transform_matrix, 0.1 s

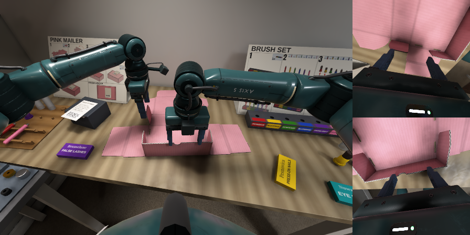R 393 -30 866, 1 0 -100, 4 -100 0, 80. L 538 114 889, 0 -3 -100, -100 -3 0, 86. Base. Head 0 42. Camera 110 -1 1217, 74 0 -67, -1 -100 0
right matrix: 0.999 0.035 0.010 0.393 0.035 -0.999 0.000 -0.030 0.010 0.000 -1.000 0.866; gripper: 0.080
left matrix: 0.027 -1.000 -0.001 0.538 -0.999 -0.027 -0.033 0.114 0.033 0.002 -0.999 0.889; gripper: 0.086
base: 0.000 0.000 0.000
head: -0.006 0.733

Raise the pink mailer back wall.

right matrix: 0.999 0.036 -0.002 0.393 0.036 -0.999 0.000 -0.030 -0.002 0.000 -1.000 0.849
left matrix: 0.027 -1.000 0.000 0.573 -1.000 -0.027 0.000 0.114 0.000 0.000 -1.000 0.871
